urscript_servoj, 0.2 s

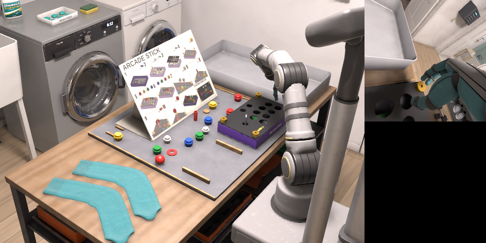R joints 42 32 -3 77 -36 77 106, 326 -407 104, 0 0 -100, -77 -64 0, 36, tips 12 15 105, 18 64 105, 3 64 105. Torso joints 499. Base. Camera -305 1063 1023, 50 -66 -55, -79 -61 1
servoj([0.7276, 0.5638, -0.0586, 1.3490, -0.6319, 1.3512, 1.8494])
rq_move(140)
set_thumb([0.012, 0.015, 0.105])
set_index([0.018, 0.064, 0.105])
set_middle([0.003, 0.064, 0.105])
set_torso([0.499])
set_base([0.000, 0.000, 0.0000])

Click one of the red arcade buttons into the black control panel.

servoj([0.6426, 0.5502, -0.0120, 1.3534, -0.6633, 1.3327, 1.8119])
rq_move(139)
set_middle([0.004, 0.065, 0.105])
